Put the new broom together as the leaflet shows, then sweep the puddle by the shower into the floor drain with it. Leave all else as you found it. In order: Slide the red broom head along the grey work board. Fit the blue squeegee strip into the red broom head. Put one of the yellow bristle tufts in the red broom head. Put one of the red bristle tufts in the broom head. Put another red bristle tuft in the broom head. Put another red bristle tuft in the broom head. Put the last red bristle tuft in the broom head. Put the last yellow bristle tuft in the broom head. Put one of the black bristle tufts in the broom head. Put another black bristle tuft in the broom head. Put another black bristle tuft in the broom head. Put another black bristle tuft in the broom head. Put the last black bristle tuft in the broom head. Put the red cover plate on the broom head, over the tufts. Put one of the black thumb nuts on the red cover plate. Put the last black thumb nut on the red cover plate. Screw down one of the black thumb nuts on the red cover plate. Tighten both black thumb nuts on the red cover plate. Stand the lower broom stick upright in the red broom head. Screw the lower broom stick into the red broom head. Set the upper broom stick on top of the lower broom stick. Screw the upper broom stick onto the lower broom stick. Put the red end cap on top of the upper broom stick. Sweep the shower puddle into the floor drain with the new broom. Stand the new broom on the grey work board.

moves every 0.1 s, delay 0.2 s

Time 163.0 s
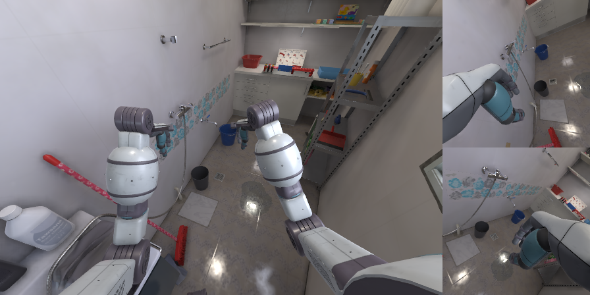C542 R526620389500600501487500599025t522536653i530580654m506581654e575645295 L435618378500600501514501401043t521474653i530411655m506410654e426648276 E492542

B546499472
B553498467
B560498463
B565497460
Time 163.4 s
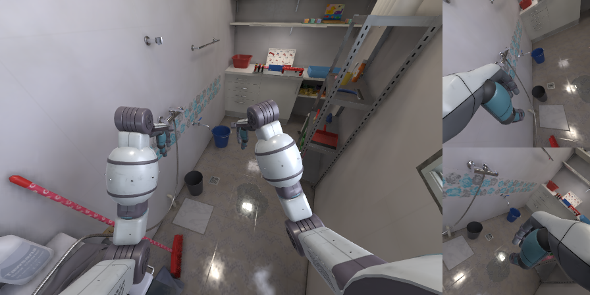C542 R527621389500600500487500599025t522536653i530580654m506581654e574645293 L435618377500600500514500401043t521474653i530411655m506410654e426648273 E492542

B570497457
B573496455
B575497453
B575496453
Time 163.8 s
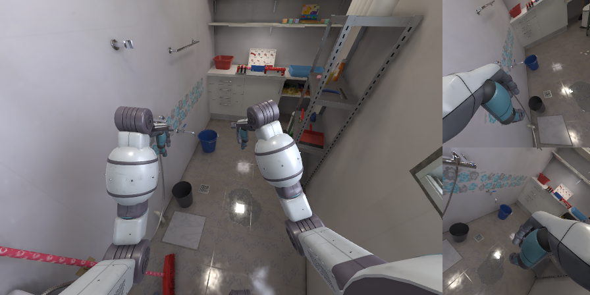C542 R527621389500600500487500599025t522536653i530580654m506581654e574645292 L435618377500600500514500401043t521474653i530411655m506410654e426648272 E492542

B574496454
B572496455
B569497457
B565498459
